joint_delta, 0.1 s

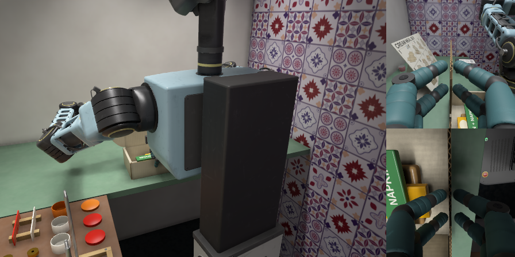R joints 91 15 -112 99 87 -68 -89, 398 -2 60, 0 0 -100, -99 11 0, 7, tips 19 -13 131, 19 11 131, -19 13 131, -19 -12 131. L joints 53 29 -45 59 140 -80 3, 558 66 264, -11 -99 0, -99 11 1, 7, tips 19 11 131, 19 -12 131, -19 -11 131, -19 11 131. Torso joints 717. Base. Camera -526 389 607, 80 -47 -37, -50 -86 1

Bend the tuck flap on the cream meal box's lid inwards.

R500500500500500500500493t500504500i500496500m500497500r500505500 L500500500500500500500494t500495500i500505500m500505500r500495500 B500500500
